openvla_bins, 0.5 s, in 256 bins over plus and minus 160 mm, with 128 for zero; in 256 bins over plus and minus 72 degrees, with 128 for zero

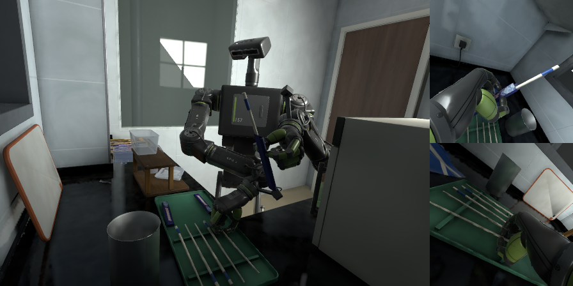R 18 274 639, -26 96 4, -86 -21 -46, 0, tips 18 37 105, 20 54 107, 6 44 70, -10 40 62, -21 39 56. L 101 26 464, -87 37 -33, -43 -25 87, 8, tips 18 -30 107, 18 -63 108, 7 -44 66, -10 -42 59, -22 -40 54. Base. Camera 1214, 7 -97 -23

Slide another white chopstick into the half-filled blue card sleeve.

128 115 126 125 126 125 0 128 127 128 128 128 128 128 128 127 128 129 127 128 129 127 128 128 128 128 128 128 12 128 128 128 128 128 128 128 128 128 128 128 128 128 128 128 128 128 128
